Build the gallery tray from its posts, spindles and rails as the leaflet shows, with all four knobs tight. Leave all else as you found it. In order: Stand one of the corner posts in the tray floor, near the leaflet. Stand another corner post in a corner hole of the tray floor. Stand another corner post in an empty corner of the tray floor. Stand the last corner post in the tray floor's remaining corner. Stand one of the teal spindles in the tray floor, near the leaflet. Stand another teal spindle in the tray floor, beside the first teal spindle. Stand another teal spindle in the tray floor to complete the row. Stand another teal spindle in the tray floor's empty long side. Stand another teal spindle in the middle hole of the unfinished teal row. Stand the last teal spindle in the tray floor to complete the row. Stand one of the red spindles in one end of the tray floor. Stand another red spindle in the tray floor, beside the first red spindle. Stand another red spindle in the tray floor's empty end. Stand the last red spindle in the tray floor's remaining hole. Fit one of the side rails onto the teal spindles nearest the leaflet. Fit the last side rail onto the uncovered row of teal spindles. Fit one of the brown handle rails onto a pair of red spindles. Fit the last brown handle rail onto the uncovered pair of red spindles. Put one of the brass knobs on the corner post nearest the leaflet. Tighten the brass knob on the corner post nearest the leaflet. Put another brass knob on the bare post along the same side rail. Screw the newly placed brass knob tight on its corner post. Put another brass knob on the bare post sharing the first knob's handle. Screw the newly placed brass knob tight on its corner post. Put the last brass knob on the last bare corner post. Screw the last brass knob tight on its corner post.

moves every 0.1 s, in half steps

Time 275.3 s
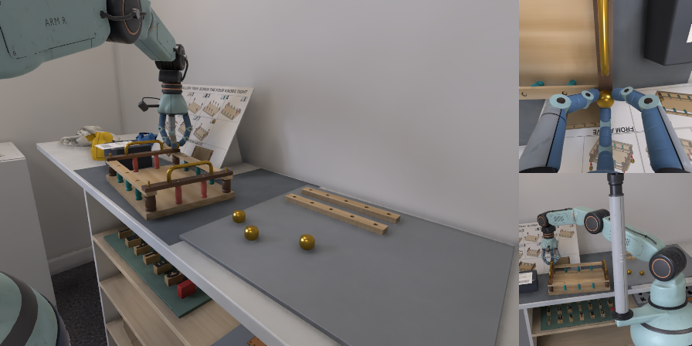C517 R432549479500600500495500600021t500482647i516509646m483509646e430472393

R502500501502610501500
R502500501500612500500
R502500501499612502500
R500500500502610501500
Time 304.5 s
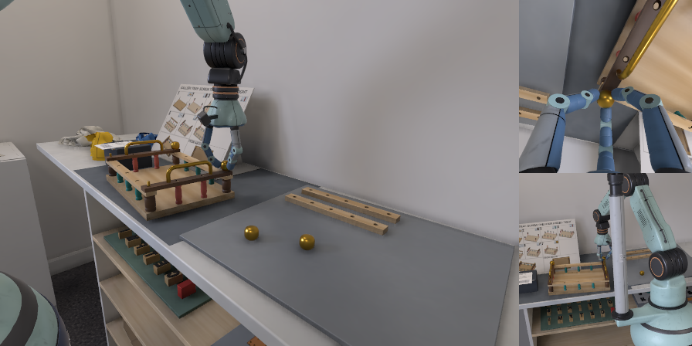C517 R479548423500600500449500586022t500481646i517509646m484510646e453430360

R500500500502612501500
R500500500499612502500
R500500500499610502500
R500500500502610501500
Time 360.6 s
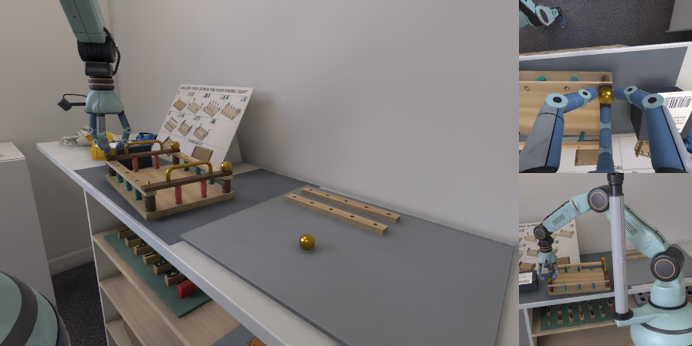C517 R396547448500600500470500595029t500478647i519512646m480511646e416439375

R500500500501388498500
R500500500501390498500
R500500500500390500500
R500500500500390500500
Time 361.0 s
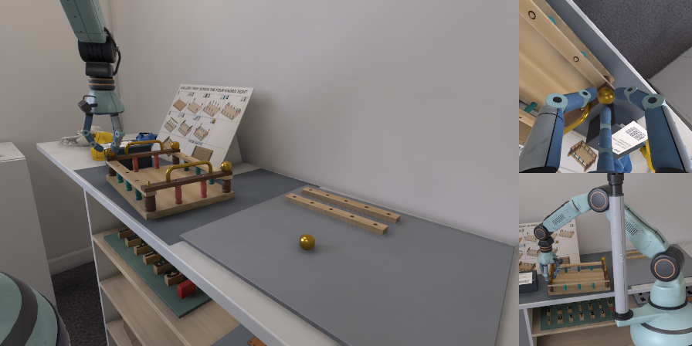C517 R396547448499600500409499542029t500478647i519512646m480511646e416439375

R500500500501390498500
R500500500501390498500
R500500500498390499500
R500500500498390499500
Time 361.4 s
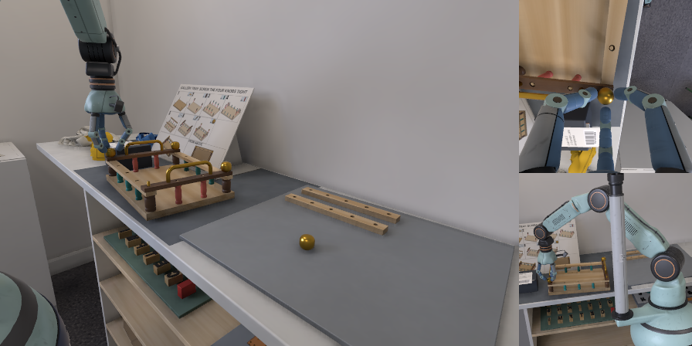C517 R396547448499600499408499460029t500478647i519512646m480511646e416439375

R500500500501390498500
R500504500501390498500
R500508500500390500500
R500512500500390500500
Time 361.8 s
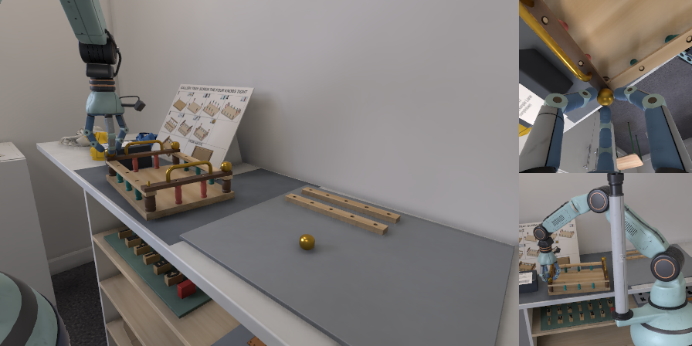C517 R396548448500600499467499405029t500478647i519512646m480511646e416440376

R500510500501396498500
R500506500501434498500
R500502500500478500500
hold
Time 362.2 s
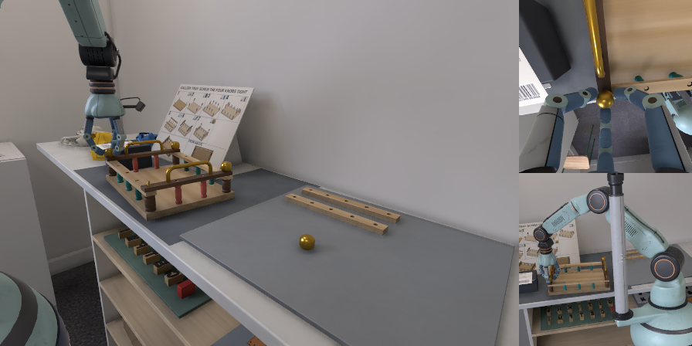C517 R396549448500600499507499400029t500478647i519512646m480511646e415441376

hold
Rt500505500i497498500m504498500
hold
Rt500505500m504498500
Rt500500499i497498501m499500500
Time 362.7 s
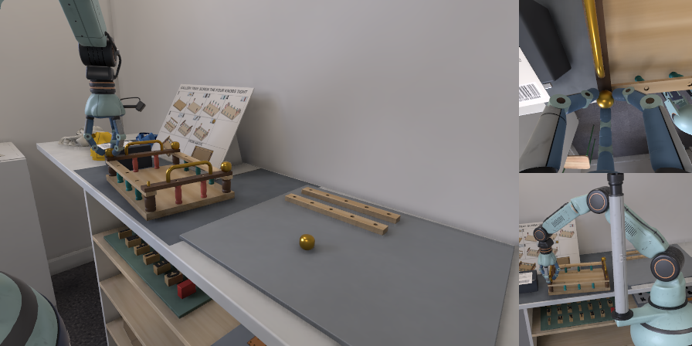C517 R396549449500600499506499400025t500480647i517510646m482511647e415441376

R501500498500508500500i497498500
R501500498500546500500t500505498i497498499m505497498
R500500500500588500500t500509497i494496496m510494496
R500500500499606502500t500509497i494497496
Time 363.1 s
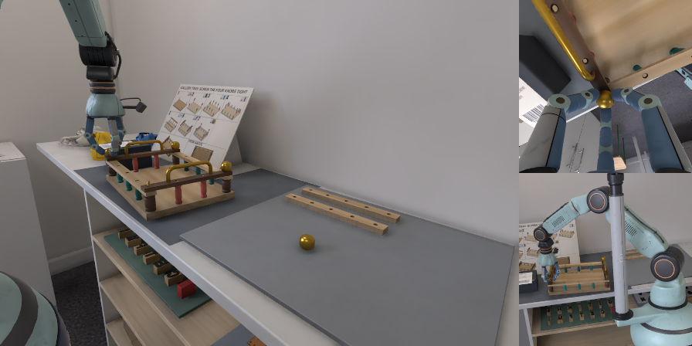C517 R396549448500600500473500404023t500481646i516509646m483511647e415440376

R500500500499610502500t500509497i492496496m510493496
R500500500500610500500t500509496i491496495m510492495
R500500500500612500500t500509496i490495495m510491494
R500500500500610500500
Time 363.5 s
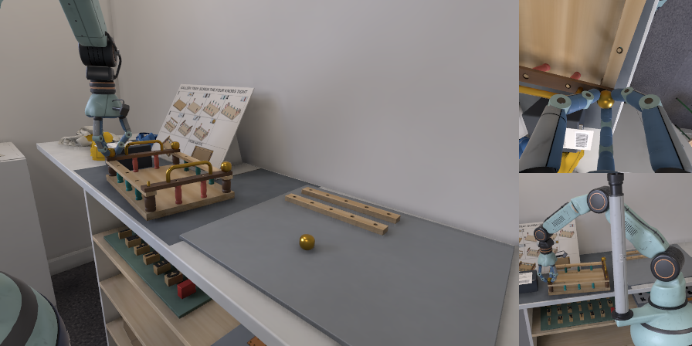C517 R396549448500600500406500466021t500482646i516509646m484511647e416440376

R500500500499610502500
R500500500499610502500m509490495
R500500500500610500500
R500500500500612500500
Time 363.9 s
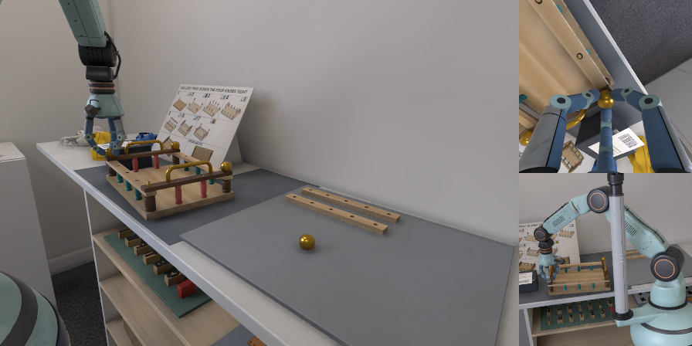C517 R396549448500600500411500546021t500482646i516509646m484511647e416440376

R502500501502612501500
R502500501499610502500
R502500501499610502500
R502500501500610500500
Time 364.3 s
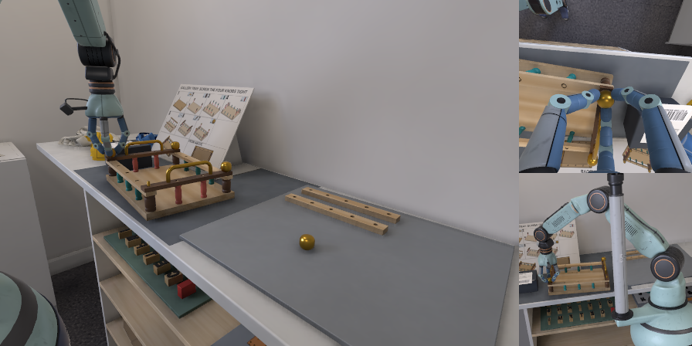C517 R396549448500600500475500597021t500482646i516509646m485511647e415440376

R502500501500610500500
R502502501499610502500t500509497i489497495m507488495
R503500499501612503500
R503500499502612501500
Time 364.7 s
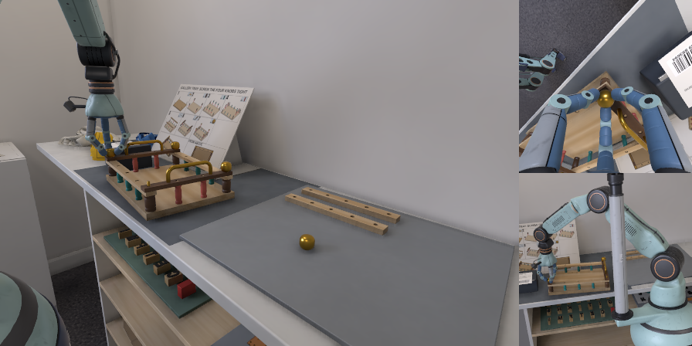C517 R396549448500600501556499583021t500482647i516509646m484510647e415440376

R503500499499610502500
R503500499499610502500
R503502499500612500500
R503502499500612500500
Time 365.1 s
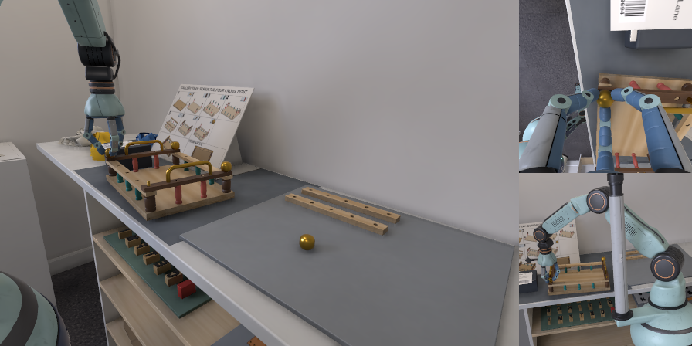C517 R396549449501600500599499514021t500481647i516509646m483509647e415440376

R501500498500610500500
R501502498499610502500
R501502498499612502500
R501502498500612500500
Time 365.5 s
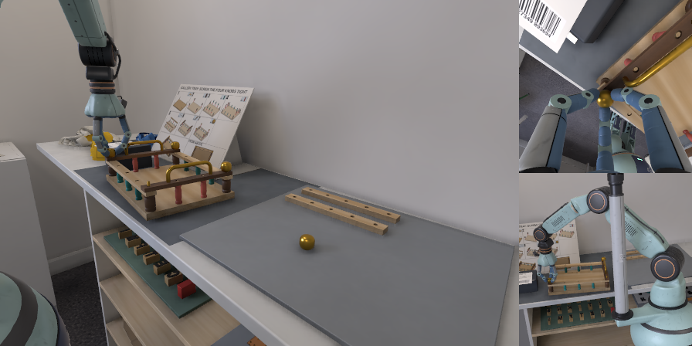C517 R396549449500600500577500436021t500481647i516509646m483508647e415441376

R501502498499604502500
R501502498499564502500
R500502500500522500500
Ri491496496m510493494
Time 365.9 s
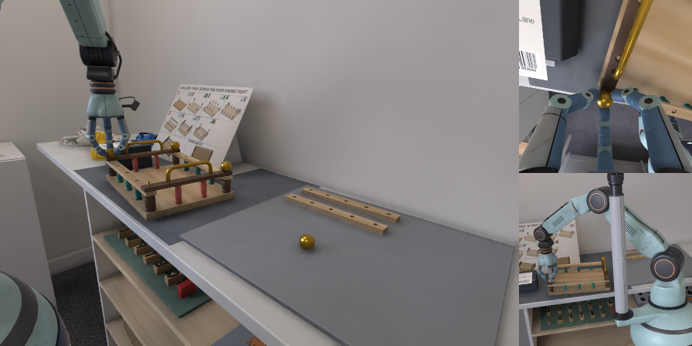C517 R396549449500600500547500412021t500481647i515509645m482508647e416441376

hold
R500500500t500507497i494496497m508494496
R501498498t500502499i498499499m503498499
R501494498500492500500t500499500i501501500m499500500
R500490500500454500500t500497500i503502500m497501500
R498488499501412498500t500497500i503502500m497502500
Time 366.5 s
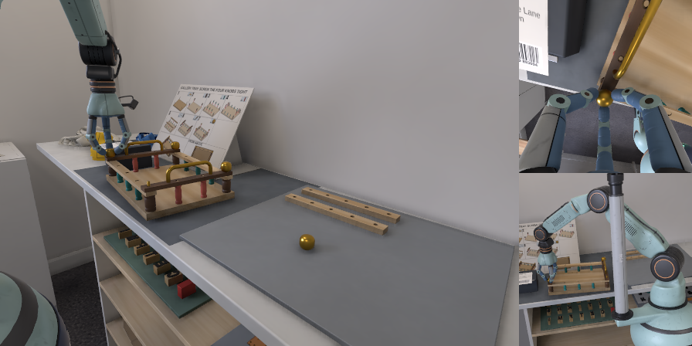C517 R396548449500600500559500420024t500479647i516510646m481508647e416440376

R498492499499394497500
R500498500498390499500m499502500
R502500501500388500500i501500501m501501500
R502500501500388500500t500500499i501500501m501501500
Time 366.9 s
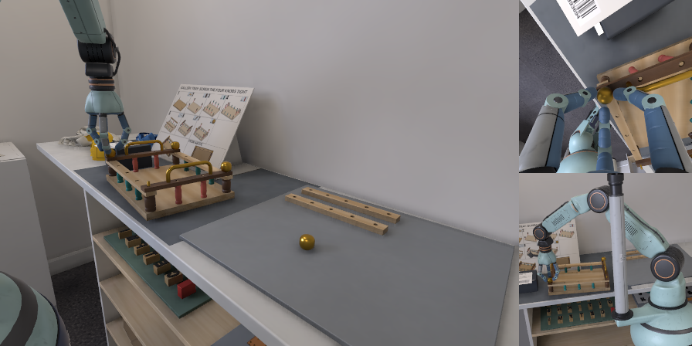C517 R396547448500600499598499479030t500477648i518511646m479510647e415440375

R500500500501390498500
R500500500501390498500
R500500500500390500500
R500500500500390500500
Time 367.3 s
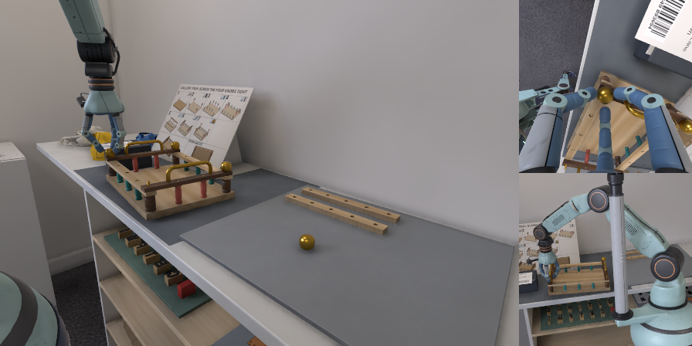C517 R396547448501600500575499566030t500477647i520511647m480511647e415439375

R500500500500388500500
R500500500501388498500
R500500500501390498500
R500500500498390499500
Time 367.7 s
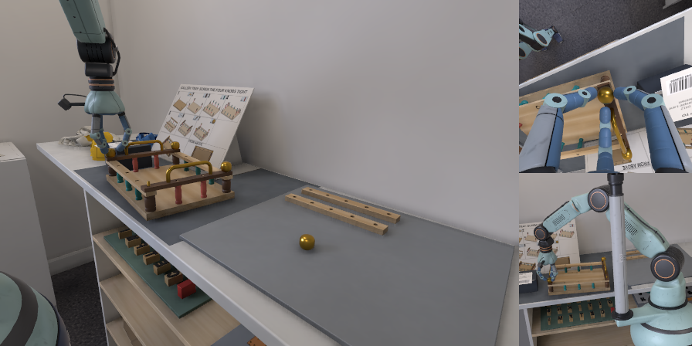C517 R396547448500600501501499600030t500477647i520511647m480511647e416439375

R500500500498390499500
R499500502501390498500
R500500500501390498500
R500500500500388500500
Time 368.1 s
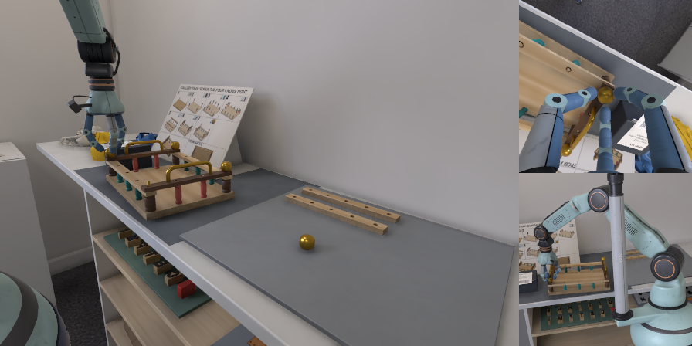C517 R396547448500600501426500568030t500477647i520511647m480511647e416439375

R500500500500390500500
R500500500501390498500
R500500500501388498500
R500500500498390499500
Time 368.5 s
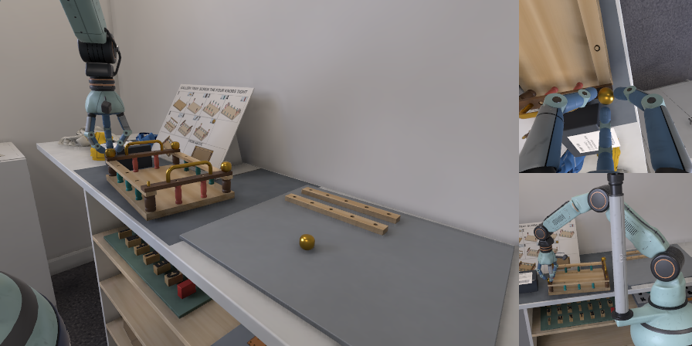C517 R396547448499600500400499491030t500477647i520511647m480511647e416439375

R500500500498390499500
R500500500500390500500
R498504499501390498500
R498508499501390498500
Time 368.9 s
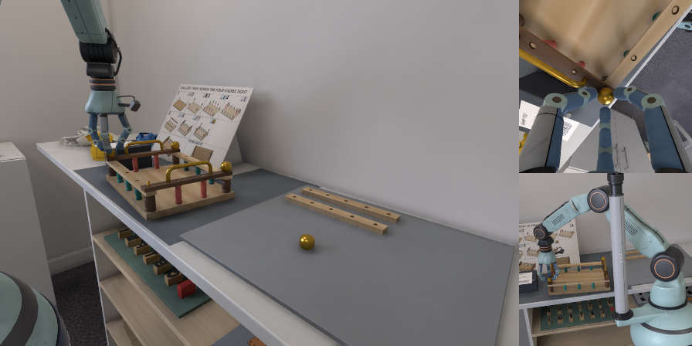C517 R396547448500600499440499420030t500477647i520511647m480511647e416440375

R500512500500388500500
R502510501500396500500
R500506500501438498500
R498502499500478500500
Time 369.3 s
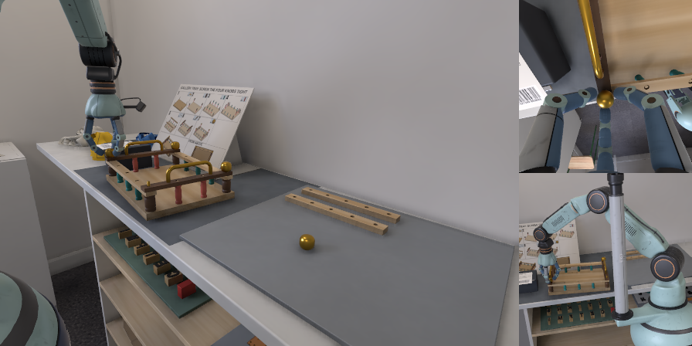C517 R396549448500600499505499400030t500477647i520511647m480511647e415441376

hold
hold
Rt500505500i496497500m505498500
hold
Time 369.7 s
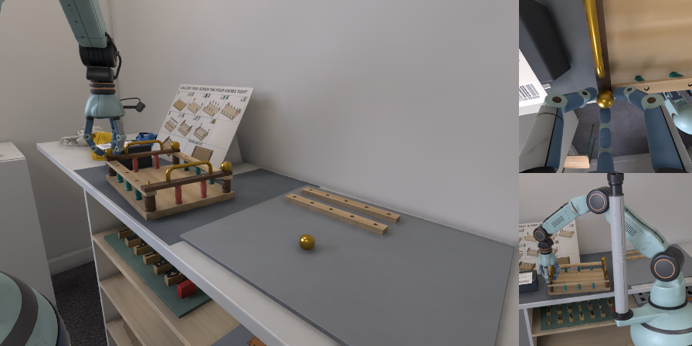C517 R396549448500600499506499400029t500478647i519511647m480511647e415441376

Rt500505500i495497500m505497500
Rt500501499i499500499m502499499
Rt500506497i492496496m508495496
Rt500512494i485492491m515491491
R500500500500506500500t500516492i480489488m520489488
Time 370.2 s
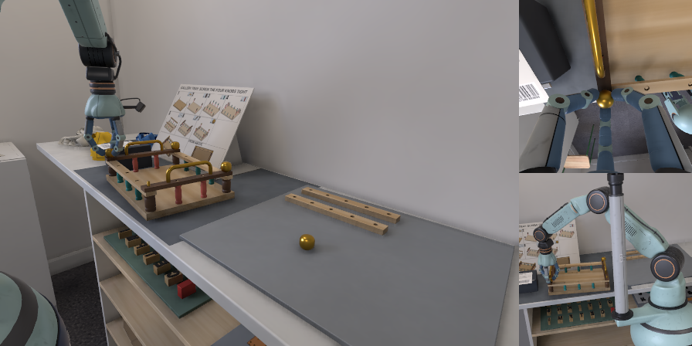C517 R396549448500600499506499400021t500481646i516509646m484509646e415441376

R500498500500542500500t500515493i481489489
R500498500500582500500
R500498500502600501500
R500498500502604501500
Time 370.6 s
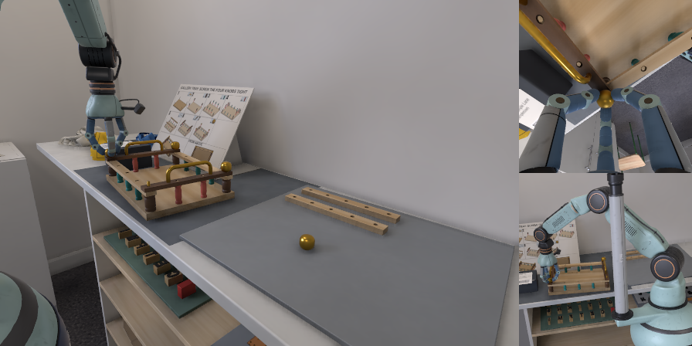C517 R396549448500600500456500410021t500482646i516509646m485510646e415441376

R502498501500602500500
R500498500500604500500
R500498500500604500500m518488490
R500498500500602500500
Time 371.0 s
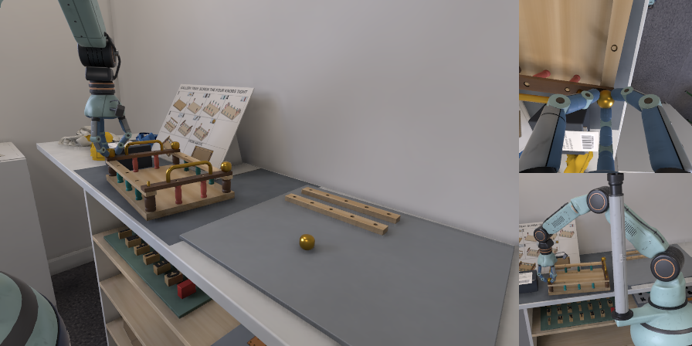C517 R396549448500600500406500467021t500482646i516509646m485510646e415440376

R500498500500602500500
R500498500499604502500
R502498501499604502500
R503498499500602500500
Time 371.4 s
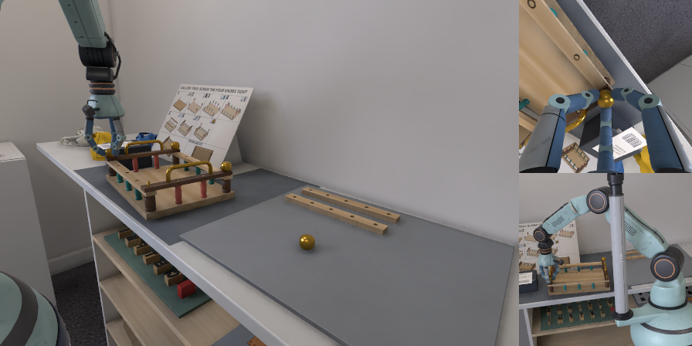C517 R396549449500600500414500551020t500482646i517508646m485510646e415441376

R501498498500602500500i481491489m517487489
R500498500500604500500
R500500500500602500500
R500500500500604500500
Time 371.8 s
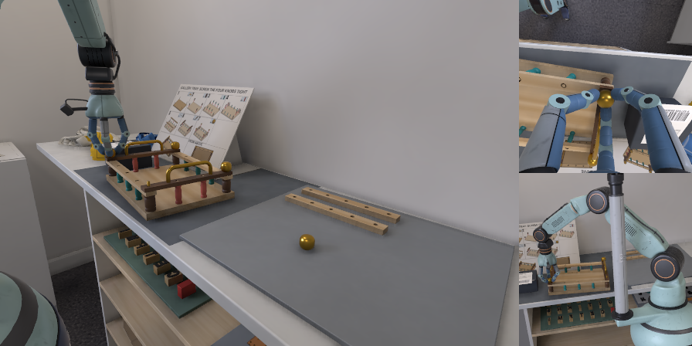C517 R396549449501600500475501597020t500482646i517507646m486511646e415441376

R500498500499602502500
R500500500499596502500i479494489m513483489
R500500500501562503500i478495489m512482489
R500500500501524503500
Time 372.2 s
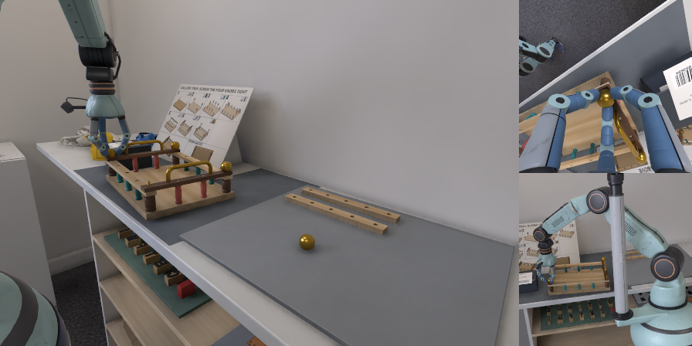C517 R396549448500600499528500596020t500482646i517506646m487511646e415441376

Ri478496489m513482489
R500500500500500500500
hold
Rt501517491i475494487m516480486
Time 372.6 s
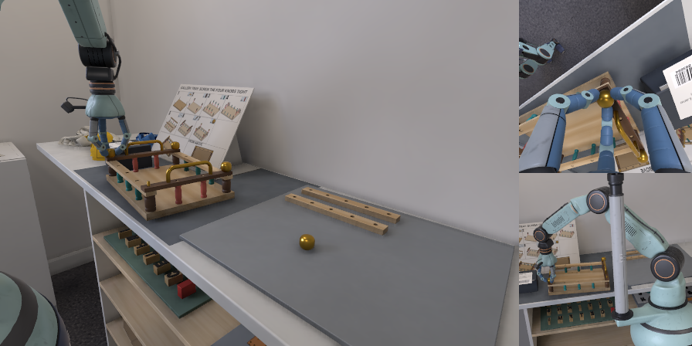C517 R396549448500600499530501595020t500482646i517507646m486511646e415441376

Rt501521489i471492483m520477482
R500502500t501521489i470492483m521477482
Ri470492482m521476481
R500504500500508500500t501521488
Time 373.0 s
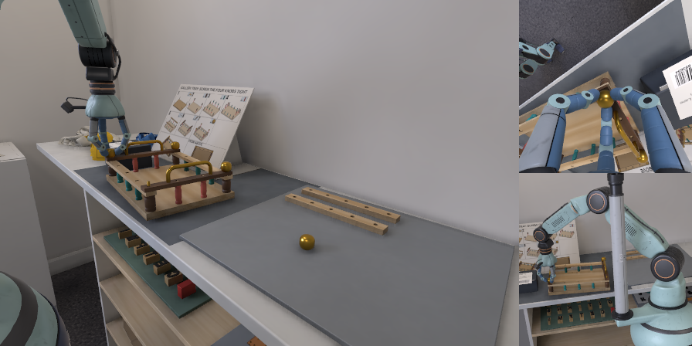C517 R396549449500600500530500595020t500482646i516507646m486510646e415441376

R500504500500546500500
R503504499500586500500
R502504501500602500500
R502504501499600502500
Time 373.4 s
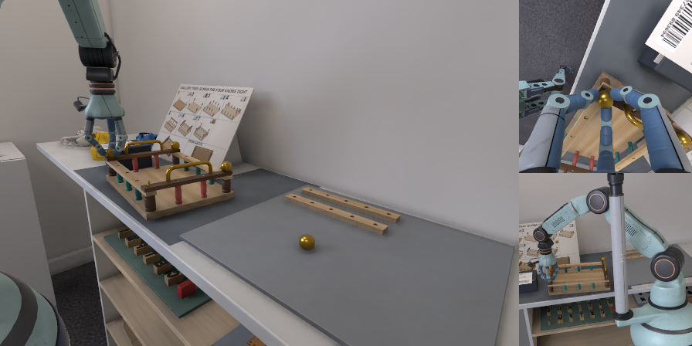C517 R396549449500600500573500568020t500482646i516507646m486510646e415441376

R502504501499564502500
Rt501521489i470494483m520475482
hold
hold
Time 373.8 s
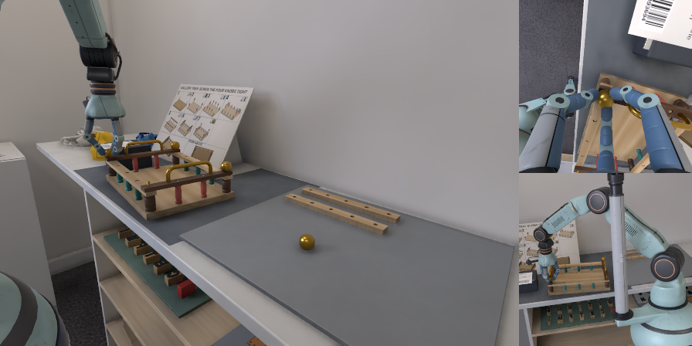C517 R396550449500600499589501546020t500481646i517506646m486510646e415441376

R500504500500516500500
R500504500500528500500t501522489i469495483m519474482
R500504500500522500500
hold
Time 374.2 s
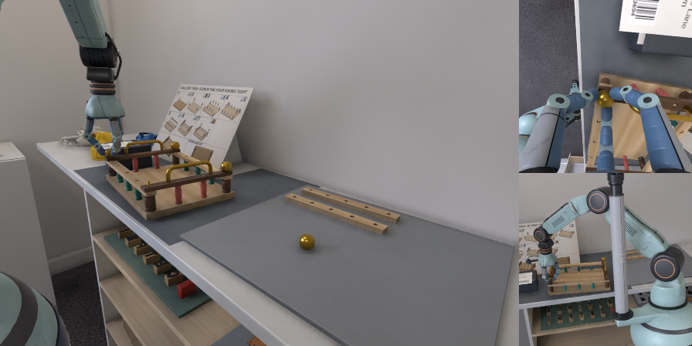C517 R396550448500600499594501535020t500481646i517506646m486510646e415441376

Rt501522488i468496482m518473481
hold
Rt501517492i476494487m517480486
Rt500506498i491499497m505493497
R500502500t500499500i501500500m499500500
Rt500497500i502502500m497501500
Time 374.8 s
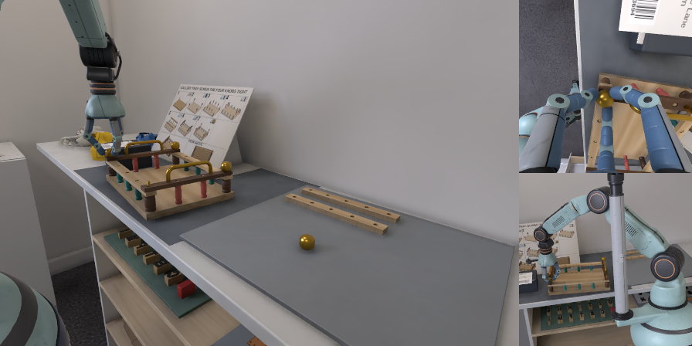C517 R396549448500600499594501534022t500480646i518506646m486511646e416441376

Rt500496500i503503500m496501500
hold
Rm498501500
Ri501502500m497501500
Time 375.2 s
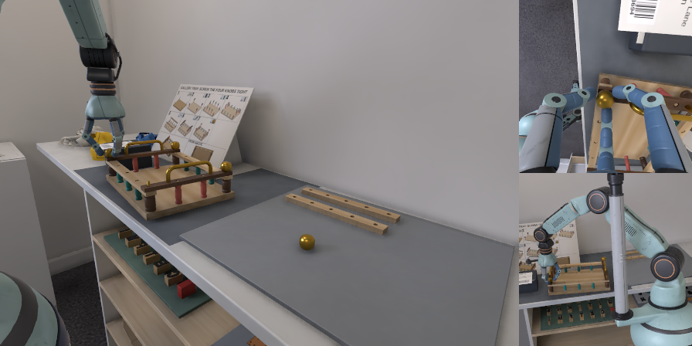C517 R396550448500600499594501533029t500476646i521508646m482513646e415441376

R502496501t500499500i501503500m497500500
R507474497m497500500
R514452490500496500500i501503500
R540450470500486500500
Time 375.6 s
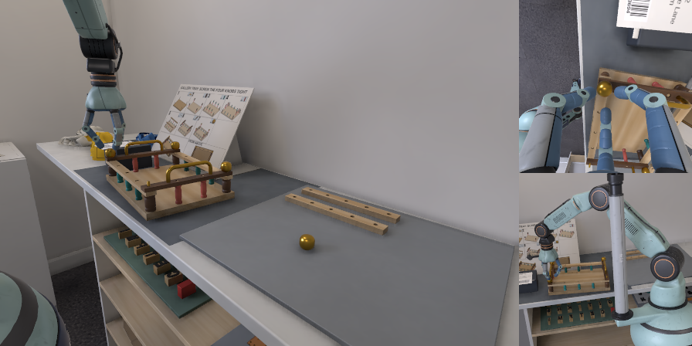C517 R398543447500600500593500536033t500475646i522512646m479513646e417438374

R568458455500478500500
R586474445498474499500
R589490440498472499500
R589498440500470500500
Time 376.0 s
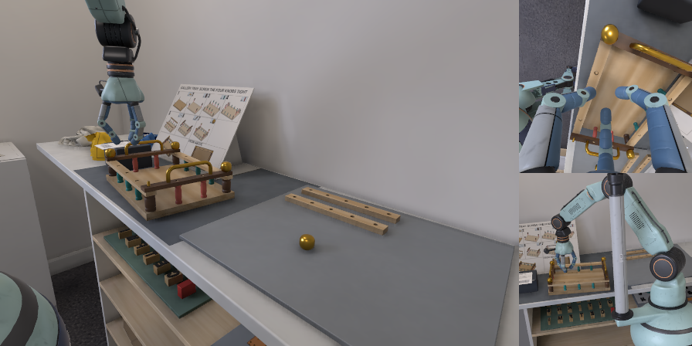C517 R417538435499600500584501554034t500475646i522512646m479513646e426427363

R592500439500470500500
R592500439499470497500
R592498439499470497500
R590498438498470499500
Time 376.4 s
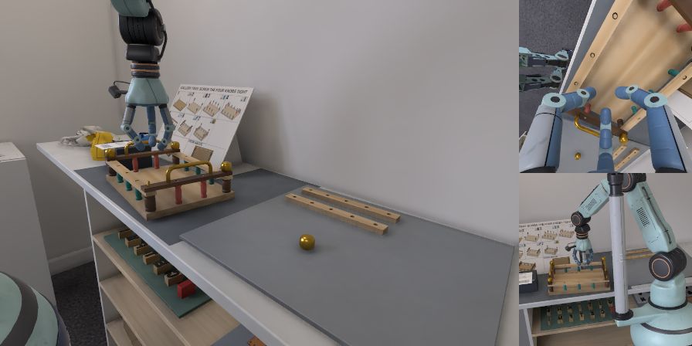C517 R434538423500600500572500570034t500475646i522512646m479513646e434420353

R589498440498472499500
R591498441499472497500
R591498441499470497500
R592498439498470499500
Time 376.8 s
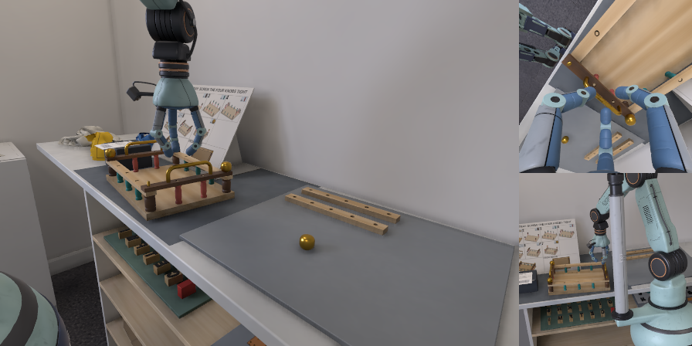C517 R456537407499600500552500585034t500475646i522512646m479513646e440416344

R591498441498472499500
R591500441498470499500
R591498441499470497500
R592498439499470497500
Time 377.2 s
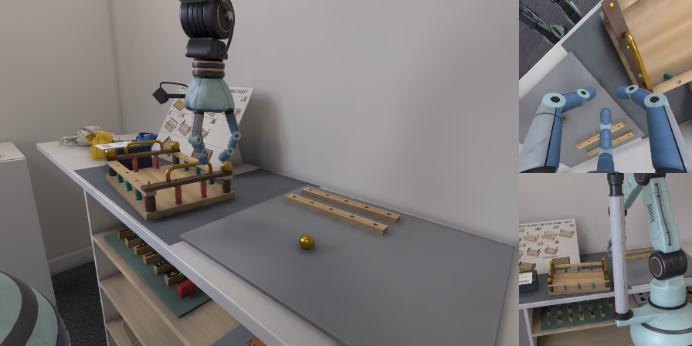C517 R476537394499600501532500595034t500475646i522512646m479513646e446414337

R592498439498470499500
R591498441498472499500
R591498441498472496500
R591498441498470496500
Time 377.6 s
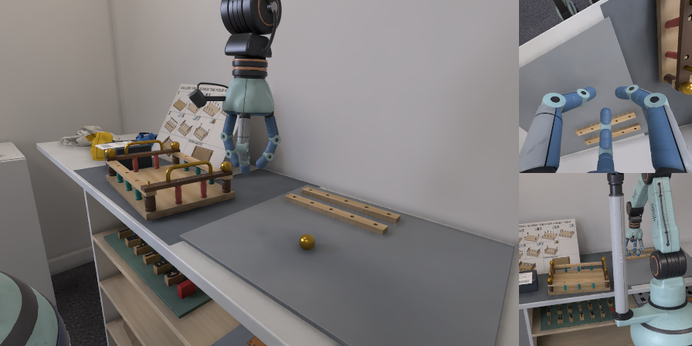C517 R496536380499600500510500600034t500475646i522512646m479513646e451414333

R591498441498470499500
R592502442498470499500
R590510443498472499500
R574540452498476499500
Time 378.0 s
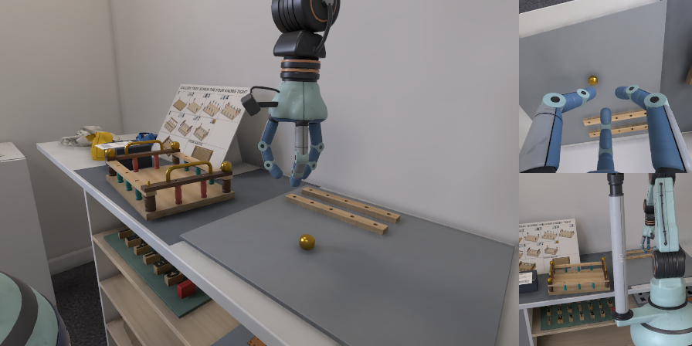C517 R515538367499600500488500599034t500475646i522512646m479513646e459417331

R554570465499482497500
R531582484
R512578496498498499500
R502560501
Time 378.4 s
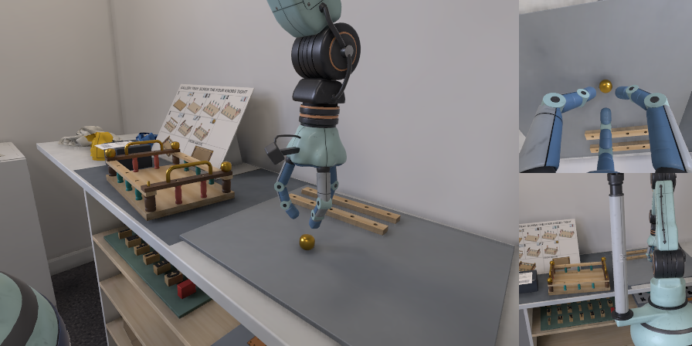C517 R521555364499600499482500598034t500475646i522512646m479513646e471424335

R499538502
R500518500
R500506500
hold
hold
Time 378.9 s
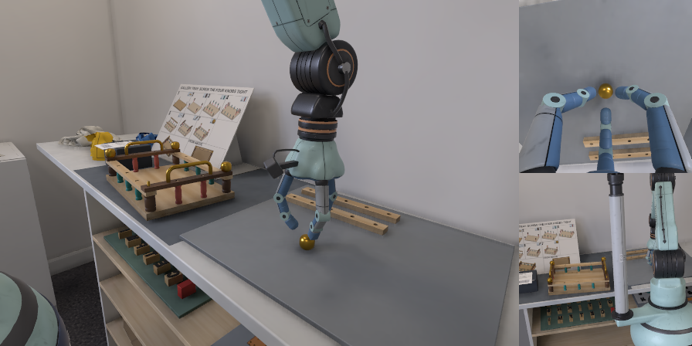C517 R521558364499600499482500598034t500475646i522512646m479513646e473427337

hold
R500516500
R500530500
R500530500
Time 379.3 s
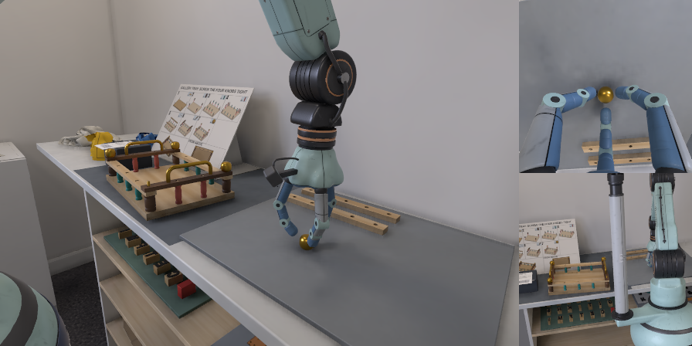C517 R521562364499600499482501598034t500475646i522512646m479513646e475429338

R500522500
R500512500
hold
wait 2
Rt500505500i497498500m503498500
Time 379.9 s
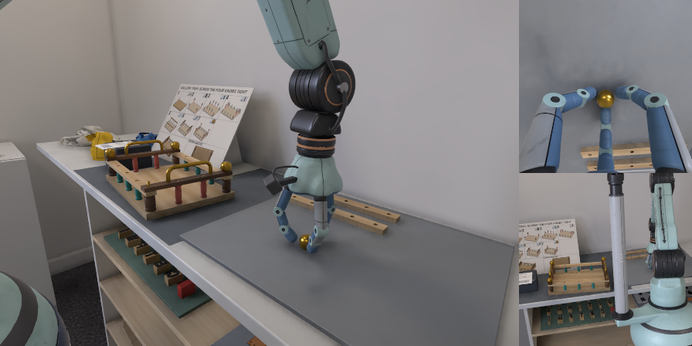C517 R521565364499600499482500598034t500475646i522512646m479513646e476430339

hold
Rt500505500
Rt500505500i497498500m503498500
Rt500505500i497498501m503498501
Rt500499500i497498501
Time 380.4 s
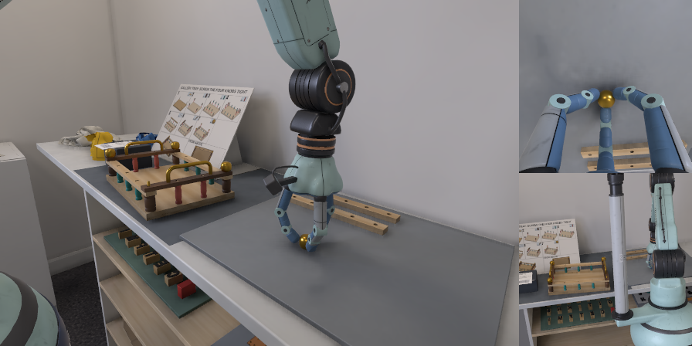C517 R521565364499600499482500598024t500482647i519510647m482511647e476430339

Rt500503499i498499499m502498499
Rt500507497i492496496m508495496
Rt500512495i488494493m513493493
Ri487493493m514492493
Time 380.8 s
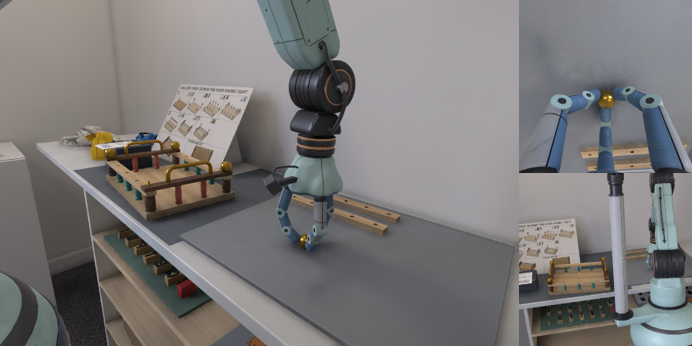C517 R521565364499600499482500598022t500483646i517510646m483510647e476430339

R500498500
R500496500m513492493
R500486500
R500472500
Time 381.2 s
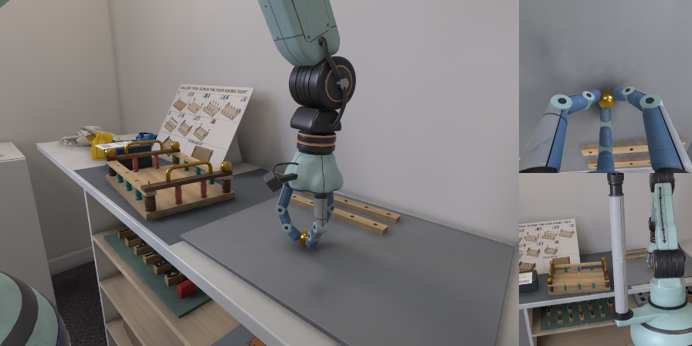C517 R521563364499600499482500598021t500483646i517510646m483510646e476429338

R500466500
R500470500
R500480500
hold
